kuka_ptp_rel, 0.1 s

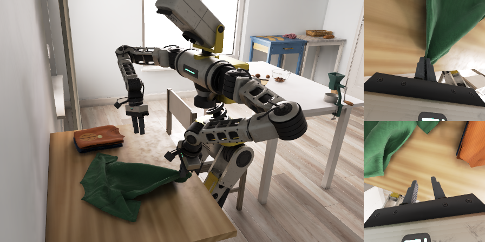R joints 85 57 -108 137 -105 63 66, 282 -137 102, -1 25 -97, 26 -93 -24, 34. L joints 94 83 -126 139 -102 51 47, 250 215 83, 0 -37 -93, -13 -92 37, 3. Torso joints 372. Base. Camera 713 1041 710, -44 -80 -41, -88 47 3

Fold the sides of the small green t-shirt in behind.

R: PTP_REL {A1 0.01, A2 -0.01, A3 0.00, A4 0.04, A5 -0.03, A6 0.02, A7 0.05}
L: PTP_REL {A1 0.05, A2 0.28, A3 0.01, A4 0.09, A5 0.07, A6 0.11, A7 -0.23}
L: GRIP(0.9)
